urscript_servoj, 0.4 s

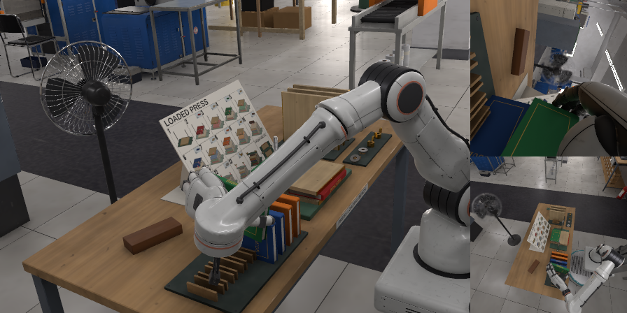R joints -61 30 89 -110 126 10, 482 287 167, 0 -91 -41, 99 -5 10, 136, tips 23 -28 168, 31 162 169, 6 162 170, -18 163 165, -40 152 143. Torso joints 425. Base. Camera -136 1120 762, 53 -74 -41, -83 -56 -8
servoj([-1.0642, 0.5314, 1.5483, -1.9115, 2.2043, 0.1808])
rq_move(0)
set_thumb([0.023, -0.028, 0.168])
set_index([0.031, 0.162, 0.169])
set_middle([0.006, 0.162, 0.170])
set_ring([-0.018, 0.163, 0.165])
set_little([-0.040, 0.152, 0.143])
set_torso([0.425])
set_base([0.000, 0.000, 0.0000])

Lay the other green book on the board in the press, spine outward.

servoj([-1.0364, 0.3655, 1.4911, -2.0197, 2.3936, 0.1480])
set_thumb([0.018, 0.003, 0.175])
set_index([0.030, 0.140, 0.176])
set_middle([0.006, 0.150, 0.173])
set_ring([-0.018, 0.157, 0.167])
set_base([0.000, 0.000, 0.0002])
